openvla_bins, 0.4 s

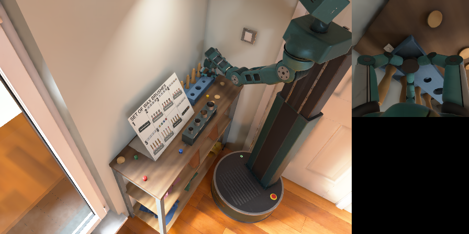R 229 -286 1771, 0 64 77, -23 75 -62, 34, tips 0 -26 136, 22 13 136, -21 12 136. Base. Camera 1233, 1 -64 -77

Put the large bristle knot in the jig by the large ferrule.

128 117 116 128 128 128 31 128 129 127 127 127 127 129 127 127 128 128 128
